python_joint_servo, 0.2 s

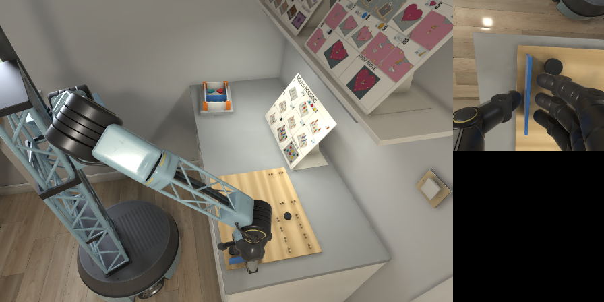R joints 94 60 40 85 -40 53 -109, 338 -695 57, 3 8 -100, 41 91 8, 18, tips 0 -22 175, 30 20 178, 0 19 178, -30 19 178. Torso joints 599. Camera 50 -967 966, 41 57 -71, 82 -57 1
arm.servo_j([1.639, 1.054, 0.692, 1.484, -0.694, 0.926, -1.894])
arm.gripper.move(0.018)
arm.move_thumb(0.000, -0.022, 0.175)
arm.move_index(0.030, 0.020, 0.178)
arm.move_middle(0.000, 0.019, 0.178)
arm.move_ring(-0.030, 0.019, 0.178)
torso.move(0.599)

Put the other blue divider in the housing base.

arm.servo_j([1.639, 1.053, 0.692, 1.484, -0.694, 0.925, -1.893])
arm.gripper.move(0.015)
arm.move_thumb(0.000, -0.020, 0.175)
arm.move_index(0.030, 0.016, 0.178)
arm.move_middle(0.000, 0.017, 0.178)
arm.move_ring(-0.030, 0.016, 0.178)
